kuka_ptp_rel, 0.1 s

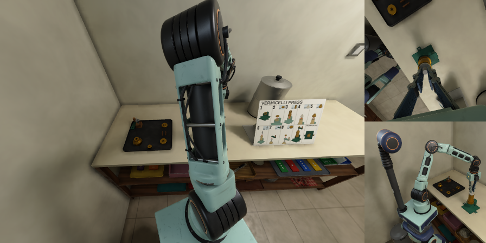R joints -6 27 -51 103 24 61 70, 419 -257 1023, 1 0 -100, 83 -55 1, 15. Torso joints 358. Base. Head -22 45. Camera -5 104 1497, 66 -27 -71, -38 -93 0

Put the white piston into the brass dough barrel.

PTP_REL {A1 0.21, A2 0.32, A3 0.21, A4 0.10, A5 0.27, A6 -0.32, A7 -0.19}
GRIP(0.0)
